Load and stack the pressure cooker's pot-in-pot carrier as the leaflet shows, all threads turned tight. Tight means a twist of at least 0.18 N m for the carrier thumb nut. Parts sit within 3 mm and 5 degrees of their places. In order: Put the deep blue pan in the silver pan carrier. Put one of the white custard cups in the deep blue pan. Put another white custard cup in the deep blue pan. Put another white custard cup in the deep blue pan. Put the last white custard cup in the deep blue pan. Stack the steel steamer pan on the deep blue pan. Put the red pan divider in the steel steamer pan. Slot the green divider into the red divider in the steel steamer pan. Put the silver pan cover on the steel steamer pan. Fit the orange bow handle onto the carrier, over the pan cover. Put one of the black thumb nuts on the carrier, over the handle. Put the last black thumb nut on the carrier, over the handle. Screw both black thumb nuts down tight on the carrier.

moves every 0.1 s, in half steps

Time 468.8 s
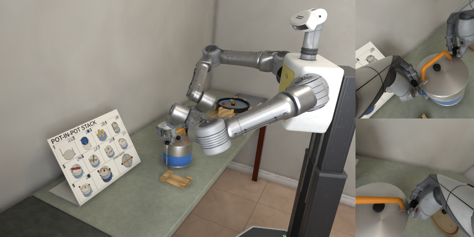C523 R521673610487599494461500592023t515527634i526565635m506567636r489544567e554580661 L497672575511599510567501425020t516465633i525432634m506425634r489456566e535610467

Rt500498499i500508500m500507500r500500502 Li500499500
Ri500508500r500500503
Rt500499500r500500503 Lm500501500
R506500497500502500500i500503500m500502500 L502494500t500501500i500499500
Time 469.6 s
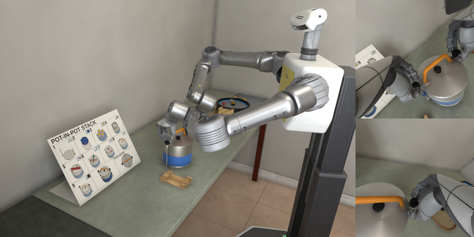C523 R522673610486599496466499594033t514525634i526575635m506575636r489543571e554582660 L496668575511599510564500423021t516466633i526430634m506426634r489456566e534606466

L496506497498506502500t499505501i500496501m500499500r500500503e495490507
L500522498t499506501i500496501r500500503
L502524500t499505501i500497501m501499501r500500503
R502498500500480500500t500499500m500499500 L504522499500482498500i500499501m501500501
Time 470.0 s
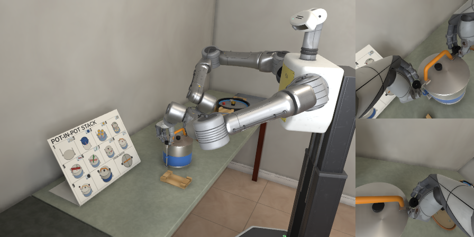C523 R523673610486599496466499594033t515526634i526575635m506575636r489543571e554582660 L495672575510599508562500421029t515471633i526426635m506425635r489456570e534606467

R500498502500438500500t500504500i500498500m500497499 L504512499500442500500
R501498504500406500500t500508498i499496499m500495498r500500497 L506502499500410502500r500500501
R504498503500396500500t501512498i499494499m500494498 L508496501500396502500e521580550
R504496503500416500500t501517496i499491498m500492498r500500497 L506496501500412502500t500498501i500504500m500503500e510556559
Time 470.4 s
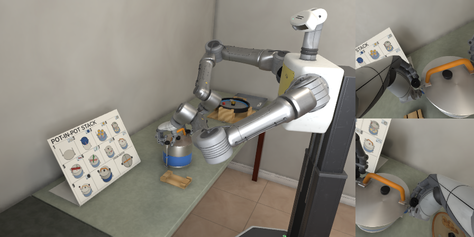C523 R523673610491599489420500559023t516532633i525571635m506570634r489544569e560574669 L496673574505599513594500467031t515473634i526426636m507426635r489456571e539621472

R501496504500456500500t502524492i499488497m500489496r500500497 L502498502500452502500t501494501i500507500m500507500
Rt502527489i499488496m500489495r500500497 L500500500t501491501i500510500m500510500
Rt503529488i498485495m500488495r500500497 L500498498498500500500t501495500i500506500m500506500
Rt503529489r500501497 Li500502499m500502499
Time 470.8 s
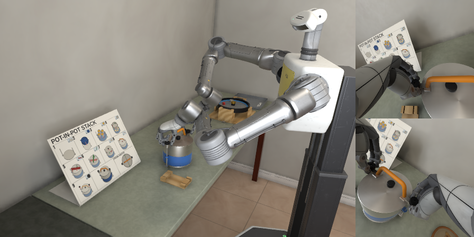C523 R523673610494599488410500543017t516534633i525569634m507567633r489544565e563571673 L495673575502599514599500487019t515468635i526433636m507432637r489456571e539625476

R500496500498502502500t503529489r500501497 L504500499500502500500t501486495i499506497m499506496r500500499
Rt503529488r500501497 L504500499500502500500t503474490i498512495m499512494r500500497
R500498498500502500500t503529488r500501498 Lt504466485i497517494m499516492
R500498498500520500500t503529488e485508482 L500498500500522500500t504467486m499516493r500500497
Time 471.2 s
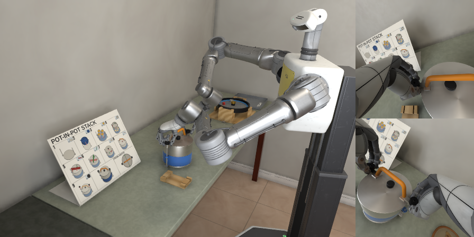C523 R523673610494599487410500544017t516534633i525569634m507567633r489545561e563571673 L496673575502599513599500486016t516465634i526433635m507433635r489456569e539625476

R500498498500556500500t503529488r500502499 L498498498500562500500t503468487i497518494r500500497
R499498496502588500500t502526489i498487496m499489496 L498496498500590502500t503469487r500500497e485436450
R501498496502604500500t503528489m499488495 L496496497502600502500t502471488m500517492r500500497
R504498497502588500500t501516495i499494498m499493497 L498492500502584500500t501484494i498511496m500507497r500500499
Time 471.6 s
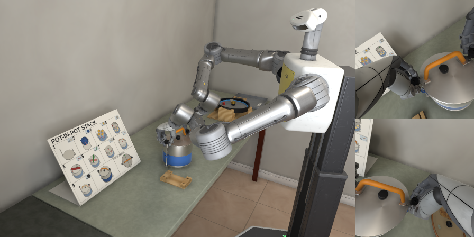C523 R522673610488599492447500585016t516535633i525565634m507569635r489547560e556579663 L495674574509599510576499435010t517462633i526433636m505439633r489456565e536613468

R506498501502548500500t500501500i500502500m500498499r500499500 L502490502502544500500t500499499i500502499m500495502r500500502
Rt500499500i500504501m500498499 Lt500501500i500501500m500491503
Rt500499500i500504501 Lt500502500i501501500m500492503
Rt500499500i500503501m500498499 Lt500501500i501500500m500495501
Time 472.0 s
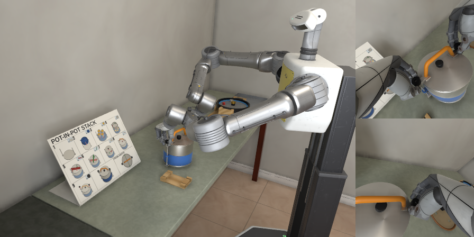C523 R523673610487599496466499594021t516532634i525568634m507571635r489546560e554582660 L495674574511599508563500422016t516464634i526431636m505434635r489456567e534607467

Ri500502500m500499499 Lt500501500i501500500
Rt500498500i500503500m500501499 Lt499504500i501497499m500495500
Lt499508500i500494499m500494500r500500502
Rt500498499i501500500m500501499 Li500493499m501496500r500500503
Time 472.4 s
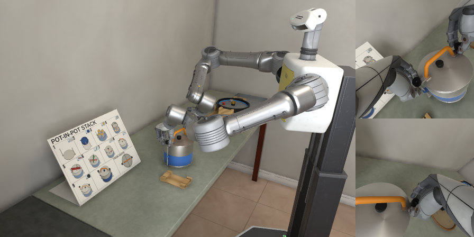C523 R522673610487599496466499594025t515530634i525571634m507571634r489546560e554582660 L495674574511599508562500422025t515469634i526428635m505428635r489456568e534607467

Ri500499500 Lm501498500r500500503
Rt500499500i501500500r500499502 Li499500500
R502498500t499497501i500503500m500502501r500499506 Lr500500501
R506498501500502500500i500504501m500503502r500498507 Lt500500501
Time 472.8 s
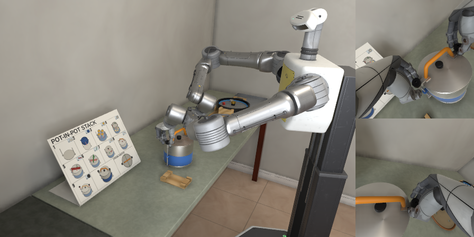C523 R523673610487599496466499594027t515528633i526571634m507572634r489545563e554582660 L495673575511599508562500422031t515473633i525425635m506426635r489456570e534607467

R509498505498484500500t500499501i500503501m500502502r500499506 L504498499500482500500i500501500r500500501
R507500505498440500500r500499506 L508498503500446502500
R504498503500406500500 L509498505500414502500
R503498504500396500500r500500502e542446557 L507498505500398502500e519578552
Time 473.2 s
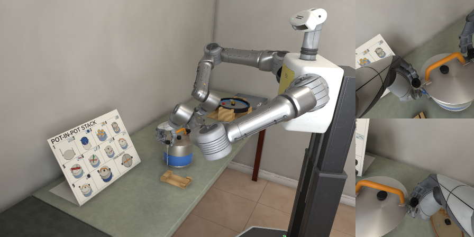C523 R524673610490599491433500575031t515527634i526574635m507574636r489543571e558577667 L496673575507599512586500448031t515473634i525426635m506426635r489456571e537618469

R502498502500416500500t501503500i500497500m500496500 L504498503500412502500t501496500i500502500m501503500
R500496502500456502500t501507500i500493500m500493500 L504500501500454502500t501493500i500505500m501506500
Rt502509500i500490500m500490500 Lt502490500i500508500m500509500
R501498496498500500500i500494500m500494500 Lt501495500i500510500m500505500
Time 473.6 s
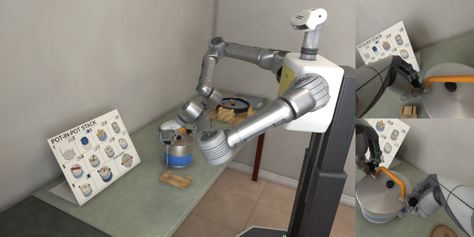C523 R524673611494599488410499544021t515531635i526568636m507568636r489544571e563571673 L496673576501599514599501486021t515468635i525430635m507431636r489456571e539625476

R501498496t500499500i500499500m500494500 Lt500495499i500499500m500502499
R502498498500502500500t501512496i499493497m499495497r500500499 Lt502483494i499504498m499507496r500500498
Rt503525491i498487495m499489494r500500497 L502500498500502500500t503471488i498510496m499513494r500500497
R501498496500502500500t504536485i497482493m499486492r500500497 Lt504467486i498513495m499515493r500500497
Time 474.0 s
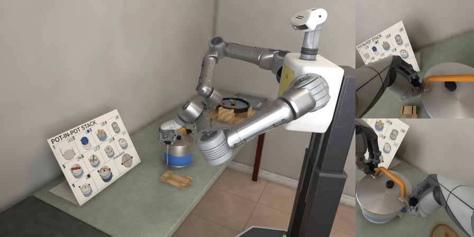C523 R524674611494599488411500545017t516532634i526567635m507564635r489544570e563571673 L496673576502599514599500485017t516465634i525432635m506432635r489456570e539625476

R501496496500520500500t504534486r500500497 L498498498500520500500t503468486i498514495m499517493r500500497
R501496496500556500500t504534486r500500497 L498498498500560500500t503469487i498515495r500500497e489458461
R499496496500588500500t504533486r500500497 L498498498500592500500t503469487r500500497
R499496496502604500500t504533486m499489495r500500497 L497498496500602500500t502472488m501517491r500500497
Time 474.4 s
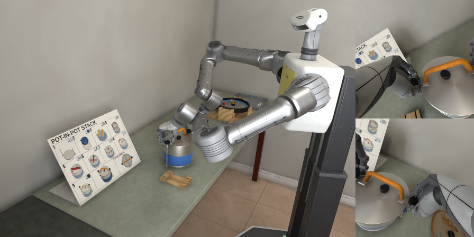C523 R524674610489599490433501574012t516535634i527566635m507561634r489544566e558577667 L496674576507599511586499449013t517462633i525432635m505433636r489456566e537617470

R500496498502590500500t501518494i498490497m499495498r500500499 L497494496502584502500t501485495i499508498m501509496r500500499
R500492498500548502500t500499501i500499500m500501501r500500502 L500494500502544502500t500498499i500501500m500499500r500500502
Rt499495501i500501500m501504501 Lt500500499i500501500m499497500r500500502
Rm501504501 Lt500500499i500501500m500497500
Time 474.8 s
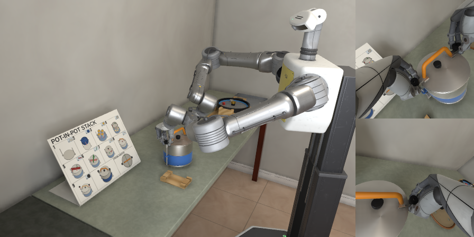C523 R524674611487599495467500594013t516534634i527567636m507560634r489544567e554583661 L496674575511599509562501421017t516465633i526430635m505433636r489456566e534608467

R500494500500500500500t500497500i499501500m501504501 L504496501i500500499m500498500
Rm500502500 Lt500499500i500499500m500498500e495490507
Rt499496500i500504500m500505500 Lt500501499i500496500m500495499
Rt499494499i500506499m500509500r500500502 Lt499505500i500495501m501494499r500500502
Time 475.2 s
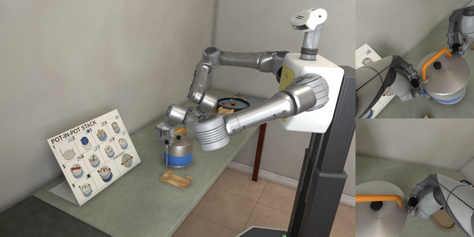C523 R524674611487599495467500594021t515530634i527569636m507565634r489544567e554583661 L496673575510599509561501421022t516468634i526429635m505429636r489456566e534607468

Ri499505500m500509501r500500503 Lt499506500m502496499r500500504
Rt499495500r500500503 Li500499500m502499500
Rr500500502 Lr500500503
L501500496t500500501
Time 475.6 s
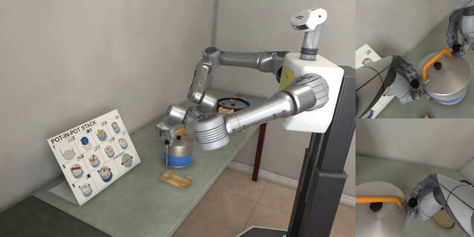C523 R524673611487599495467500594031t515527633i526574636m507574635r489544570e554583661 L496673576510599509561501421031t515473634i526426635m507425635r489456570e534607468

Rr500500501
hold
Rt499496501 L502498498
hold
R499496494 L502496498
R499482494 L502484498
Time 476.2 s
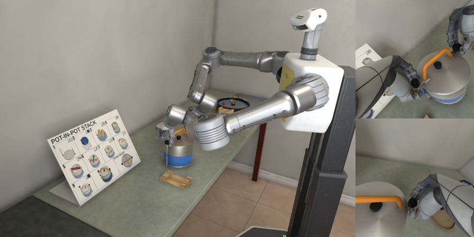C523 R524673611487599495467500594031t515527634i526574636m507574635r489544571e554583661 L496673575510599509561500421031t515473634i526426635m507425635r489456571e534607468

R499464496 L502468498
R504442499502500500500t500501500 L504448497
R507422505502496500500t501503500 L505430495500498500500
R519412518504488497500 L514418484498492502500
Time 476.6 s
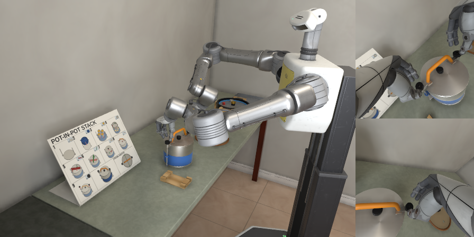C523 R524662611487599496465499594033t514525634i526574636m507574635r489544571e555575663 L496663574510599509562501421031t515473634i526426635m507425635r489456571e533601466

R533414532505478493500 L522414469494486503500
R542428541505472491500t500501500 L532424453493480505500e507454461
R546446544505468491500e553440551 L538436440491476507500
R547460546507468491500 L540450436491474507500
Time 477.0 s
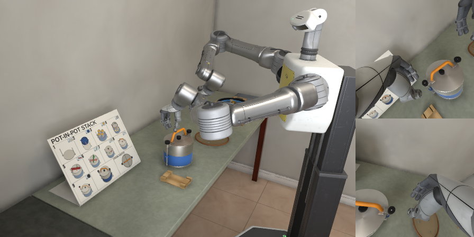C523 R532647619493600497448498585031t515527634i526574636m507574635r489544571e565560674 L501647565505600506572500431031t515473634i526426635m507425635r489456571e535591456

R544468545507468491500 L538462438491476505500
R539476537505472491500 L532478449493480505500
R530482528503480494500 L522484465494486503500
R516490516501490496500 L512492482496492501500
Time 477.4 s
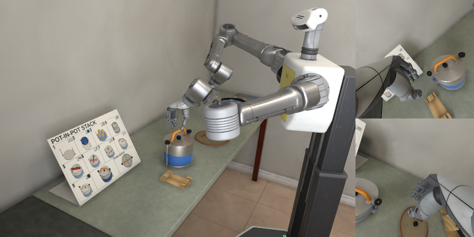C523 R541641627498600500431499573031t515527634i526574636m507574635r489544571e578553684 L508641554500600502582501442031t515473634i526426635m507425635r489456571e538588449

R505496505
L502500498
hold
hold
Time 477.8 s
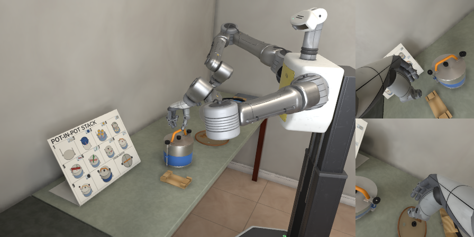C523 R541641628499600500430500572031t515527634i526574636m507574635r489544571e579553684 L508641553500600501582500443031t515473634i526426635m507425635r489456571e538588449

hold
hold
hold
hold
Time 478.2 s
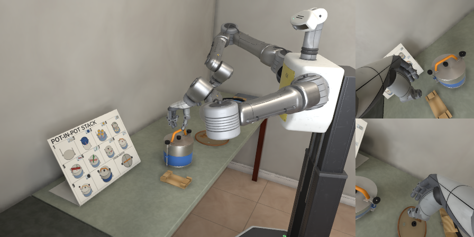C523 R541641628499600500430499572031t515527634i526574636m507574635r489544571e579553684 L508641553500600501582500443031t515473634i526426635m507425635r489456571e538588449

hold
hold
hold
hold
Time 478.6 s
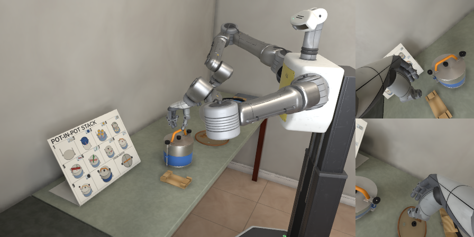C523 R541641628499600500430500572031t515527634i526574636m507574635r489544571e579553684 L508641553500600501582500443031t515473634i526426635m507425635r489456571e538588449

done
